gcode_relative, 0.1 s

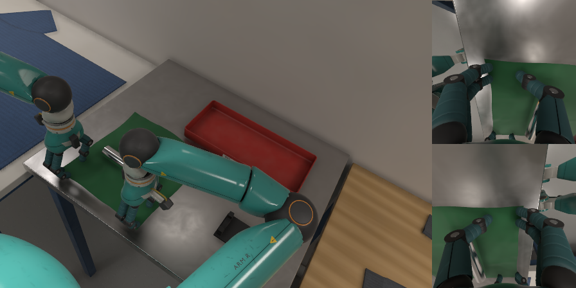R 368 -79 20, 0 0 -100, -98 19 0, 39, tips 0 -29 146, 12 28 147, -12 28 147. L 404 138 17, 0 1 -100, 98 -19 0, 39, tips 0 29 145, 12 -27 146, -12 -27 146. Base. Camera 49 -288 725, 64 15 -75, 39 -91 15

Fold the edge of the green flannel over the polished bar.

T1 G91 G1 X0.7 Y-0.1 Z-3.5 A0.0 B0.0 C0.0 S39.4
T2 G91 G1 X0.0 Y0.0 Z0.0 A0.0 B0.0 C0.0 S38.9
